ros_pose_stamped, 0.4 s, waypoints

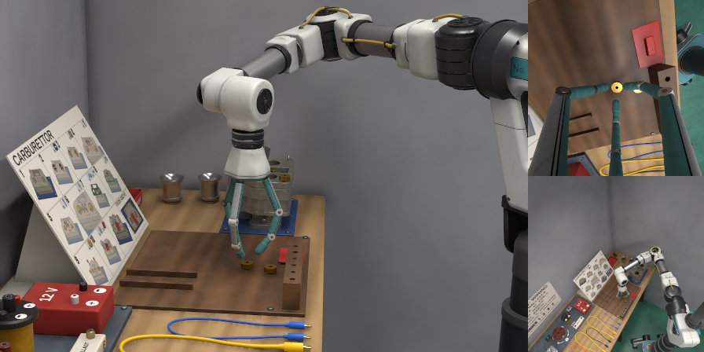R 357 -409 41, 0 0 -100, -15 99 0, 33, tips 0 -23 200, 20 11 200, -20 11 199. Base. Camera 1108 967 644, -48 -83 -28, -87 49 2
pose: {position: {x: 0.3566, y: -0.4091, z: 0.0406}, orientation: {x: 0.077, y: -0.997, z: 0.000, w: 0.000}}
gripper: {position: 0.0329}
thumb: {thumb_x: 0.0000, thumb_y: -0.0225, thumb_z: 0.1996}
index: {index_x: 0.0204, index_y: 0.0109, index_z: 0.1998}
middle: {middle_x: -0.0199, middle_y: 0.0112, middle_z: 0.1991}
base: {forward: 0.0000, left: 0.0000, turn_left: 0.000}

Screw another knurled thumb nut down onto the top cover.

pose: {position: {x: 0.3540, y: -0.4080, z: 0.0178}, orientation: {x: 0.079, y: -0.997, z: -0.001, w: -0.003}}
gripper: {position: 0.0324}
thumb: {thumb_x: 0.0000, thumb_y: -0.0210, thumb_z: 0.1997}
index: {index_x: 0.0188, index_y: 0.0104, index_z: 0.1998}
middle: {middle_x: -0.0190, middle_y: 0.0107, middle_z: 0.1996}
base: {forward: 0.0000, left: -0.0001, turn_left: 0.000}
